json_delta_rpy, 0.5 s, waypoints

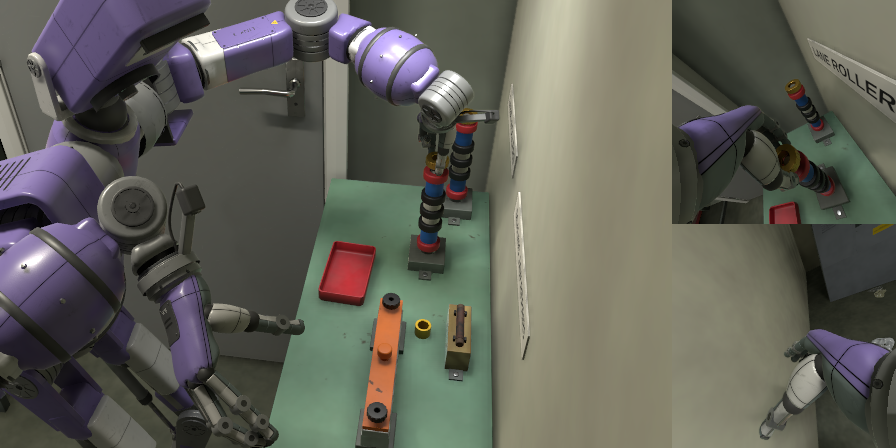R 396 -376 1258, 85 7 -52, -7 -97 -25, 96, tips 15 -12 123, 21 106 124, 4 106 125, -13 107 122. L 545 344 1039, 0 0 -100, 14 -99 0, 39, tips 14 -17 125, 24 -71 125, 6 -72 125, -10 -40 66. Base. Camera 519 -823 1852, -11 75 -65, 99 15 0

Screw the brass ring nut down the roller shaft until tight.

{"right": {"position": {"x": 0.5, "y": -0.3, "z": -0.5}}, "left": {"position": {"x": 0.6, "y": -0.2, "z": -0.4}, "rotation": {"roll": -0.5, "pitch": 0.0, "yaw": -41.7}, "grip": 0.22, "thumb": {"thumb_x": 1.8, "thumb_y": -19.2, "thumb_z": -3.7}, "index": {"index_x": -1.0, "index_y": 8.0, "index_z": -2.2}, "middle": {"middle_x": -0.1, "middle_y": 7.9, "middle_z": -3.1}, "ring": {"ring_x": 0.0, "ring_y": -0.1, "ring_z": -5.1}}, "base": {"forward": -0.1, "left": 0.2, "turn_left": 0.0}}
